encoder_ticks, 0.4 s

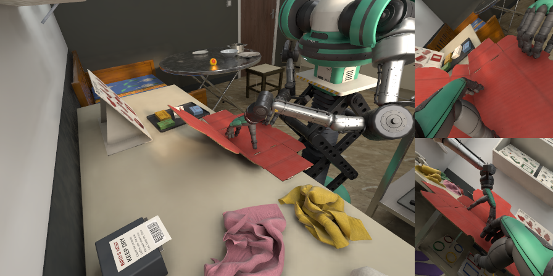R joints -27 42 -47 127 -81 -30 89, 260 -22 804, 53 29 -80, 70 38 61, 36, tips 15 21 125, 21 73 125, 4 73 125, -12 73 122, -27 75 109. L joints 22 32 -33 106 58 -71 -36, 424 81 818, 0 1 -100, -32 95 1, 96, tips 15 12 123, 21 -104 125, 4 -106 126, -13 -107 122, -28 -104 102. Torso joints 288. Base. Camera 717 743 1298, -18 -82 -54, -96 26 -8
1744,2522,1516,3495,1129,1709,3064,36,15,21,125,21,73,125,4,73,125,-12,73,122,-27,75,109,2298,2416,1675,3252,2709,1240,1635,96,15,12,123,21,-104,125,4,-106,126,-13,-107,122,-28,-104,102,288,0,0,2048

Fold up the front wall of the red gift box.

1748,2524,1517,3491,1124,1715,3073,37,15,21,124,21,73,125,4,72,125,-12,73,122,-27,75,109,2298,2416,1675,3252,2710,1240,1635,96,15,13,123,21,-106,125,4,-106,126,-13,-107,122,-28,-104,102,288,0,0,2048
